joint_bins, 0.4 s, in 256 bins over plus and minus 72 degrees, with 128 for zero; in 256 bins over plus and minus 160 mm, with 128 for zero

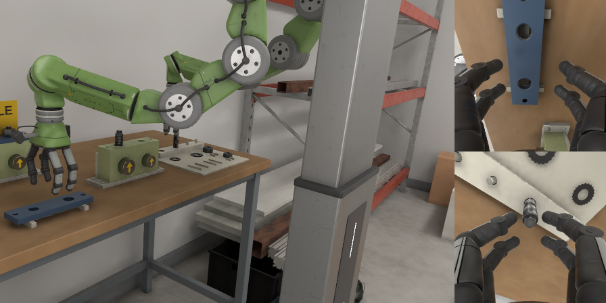R joints 1 28 21 48 139 121 12, 620 -206 84, 0 0 -100, -59 81 0, 30, tips 18 -23 146, 18 23 147, -18 22 146, -18 -23 146. L joints 31 -8 46 65 133 130 -78, 436 414 68, 0 0 -100, 100 0 0, 70, tips 18 44 147, 18 -42 147, -18 -42 147, -18 43 147. Torso joints 834. Base. Camera -428 957 426, 54 -80 -25, -81 -58 9

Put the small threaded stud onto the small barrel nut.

128 128 128 128 128 128 128 40 128 130 129 128 125 128 128 125 128 128 131 128 128 128 128 128 128 128 128 142 128 128 128 128 128 128 128 128 128 128 128 128 128 128 128 128
